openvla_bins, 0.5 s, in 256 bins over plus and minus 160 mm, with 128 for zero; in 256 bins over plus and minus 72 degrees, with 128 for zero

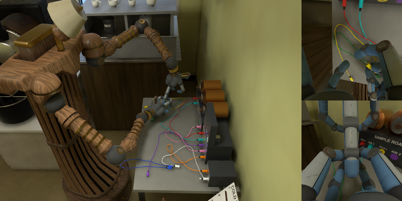R 139 6 1860, 71 -42 57, 49 87 2, 8, tips 0 -15 178, 16 1 178, 0 12 178, -12 0 178. L 195 -72 1883, 18 65 74, 74 41 -54, 23, tips 0 21 163, 146 0 158, 0 -21 163, -149 0 154. Base. Camera 1328, -5 -77 -64

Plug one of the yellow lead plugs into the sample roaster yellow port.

197 146 142 124 155 173 0 128 128 128 128 128 128 128 128 128 128 128 128 134 84 104 125 95 102 30 128 128 128 128 128 128 128 128 128 129 128 129 128 128 128
